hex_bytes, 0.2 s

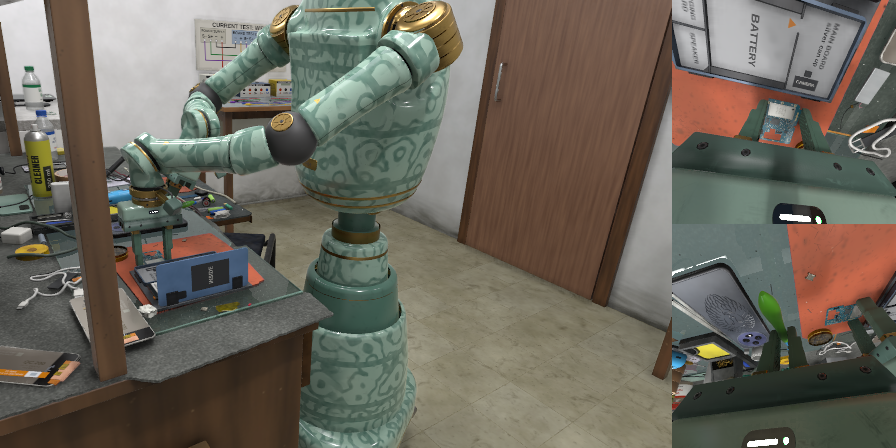R -374 382 1047, -38 88 -27, 57 -1 -82, 11. L -345 434 901, 0 100 0, -81 0 -59, 45. Base. Camera 450, 2 35 94, 100 -6 0

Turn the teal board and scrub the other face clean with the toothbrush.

6D27077D48059C27DDFFA800800800800800800A2D800800800
